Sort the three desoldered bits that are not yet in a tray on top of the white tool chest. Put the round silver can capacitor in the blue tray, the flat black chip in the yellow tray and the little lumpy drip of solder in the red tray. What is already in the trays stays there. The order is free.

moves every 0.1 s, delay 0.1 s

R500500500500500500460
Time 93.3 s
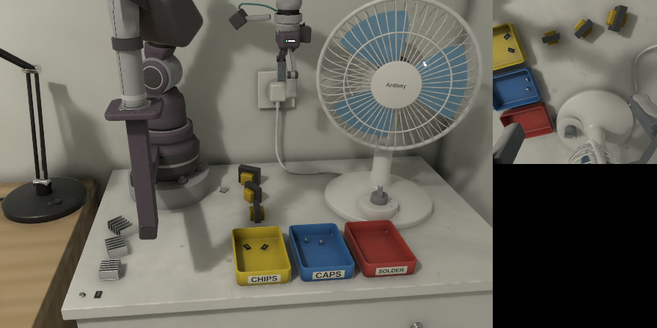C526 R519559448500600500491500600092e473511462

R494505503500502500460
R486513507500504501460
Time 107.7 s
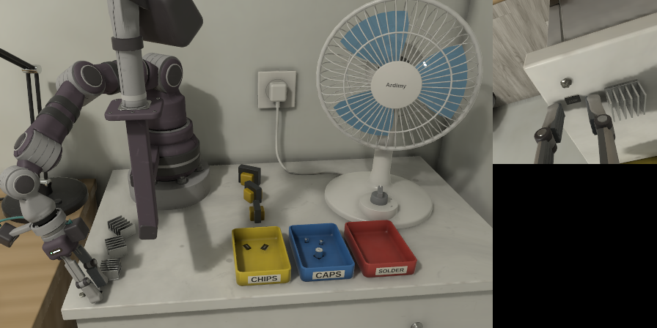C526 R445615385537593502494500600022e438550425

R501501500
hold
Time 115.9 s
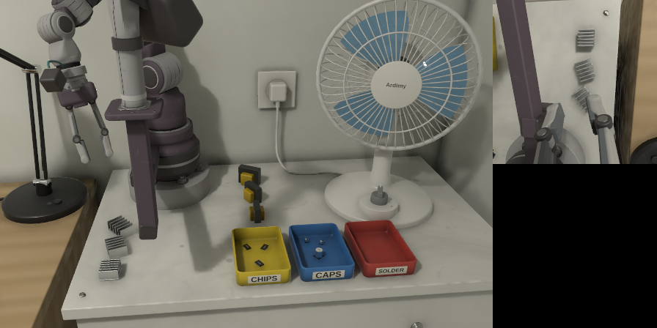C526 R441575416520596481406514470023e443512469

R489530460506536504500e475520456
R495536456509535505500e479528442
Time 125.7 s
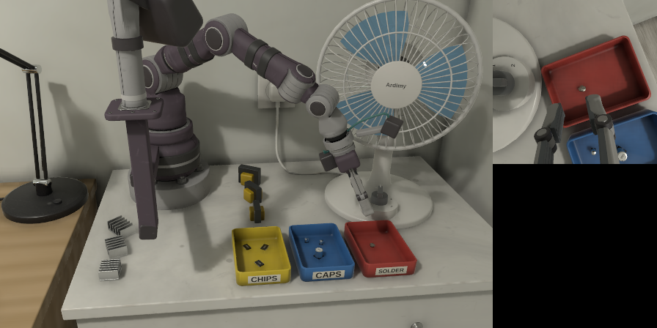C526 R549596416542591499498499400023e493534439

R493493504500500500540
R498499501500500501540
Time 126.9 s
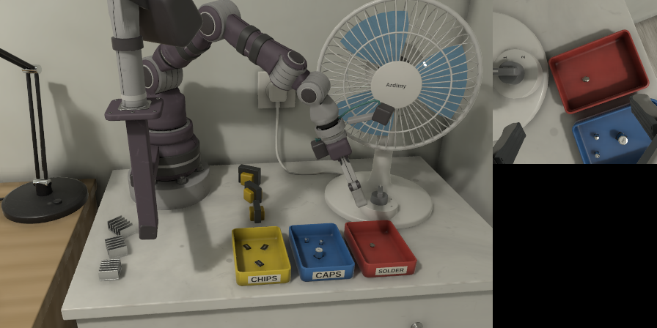C526 R547593418542591499498500400092e491529441

hold
hold
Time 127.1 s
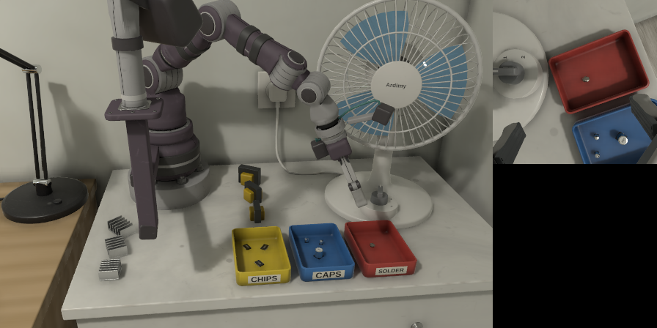C526 R547593418542591499498500400092e491529441

hold
hold
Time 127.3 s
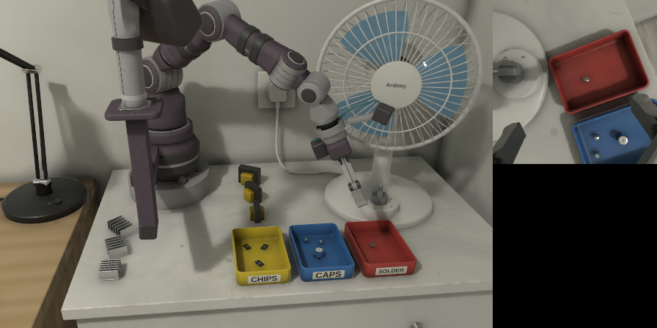C526 R547593418542591499498500400092e491529441

hold
hold
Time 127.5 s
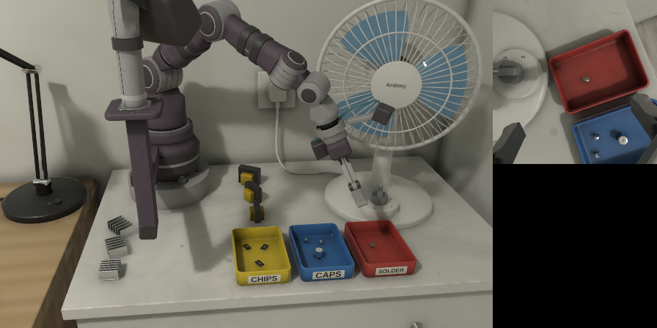C526 R547593418542591499498500400092e491529441

hold
hold
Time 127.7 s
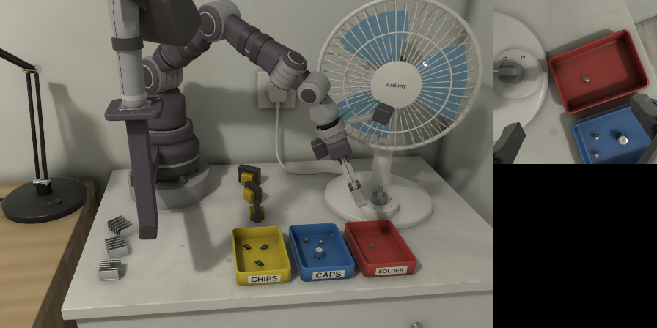C526 R547593418542591499498500400092e491529441

hold
hold
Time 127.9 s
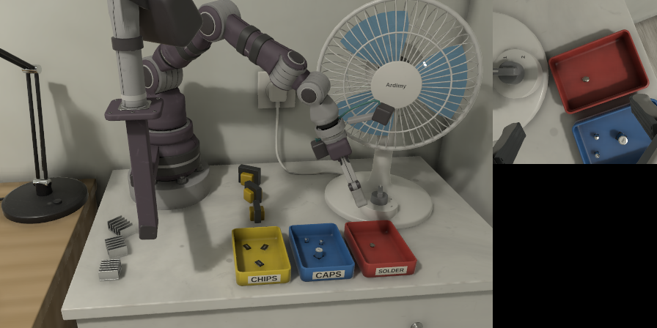C526 R547593418542591499498500400092e491529441

hold
hold
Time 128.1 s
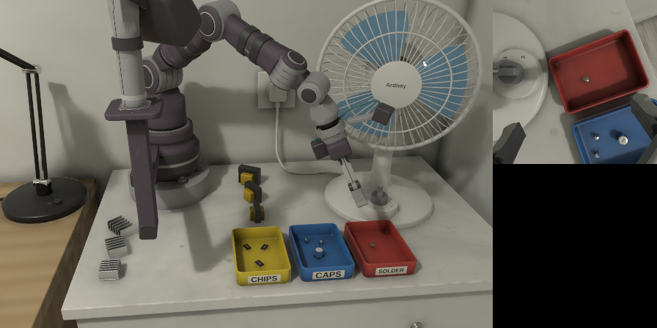C526 R547593418542591499498500400092e491529441

done
